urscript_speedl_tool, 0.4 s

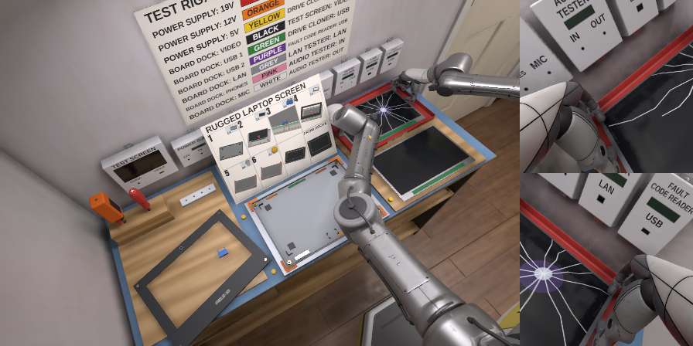R 475 908 898, -14 99 3, -62 -11 78, 26, tips 15 21 122, 17 81 123, 6 47 80, -11 43 71. L 206 907 763, 6 99 14, 26 11 -96, 26, tips 15 -21 122, 17 -81 124, 7 -47 80, -11 -44 72. Base. Camera 1726, -9 85 53, 99 10 0

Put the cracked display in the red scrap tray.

speedl(in_tool([-0.013, -0.003, 0.001, 0.01, 0.00, -0.01]), a=5) # right
rq_move(203) # right
set_thumb([0.000, 0.000, 0.000]) # right
set_index([0.000, 0.000, 0.002]) # right
set_middle([0.000, 0.000, 0.000]) # right
set_ring([0.000, 0.000, 0.000]) # right
speedl(in_tool([-0.014, 0.005, 0.003, 0.00, 0.00, 0.00]), a=5) # left
rq_move(204) # left
set_thumb([0.000, 0.000, 0.000]) # left
set_index([0.000, 0.000, 0.000]) # left
set_middle([0.000, 0.000, 0.000]) # left
set_ring([0.000, 0.000, 0.000]) # left
set_base([0.000, 0.000, 0.000])
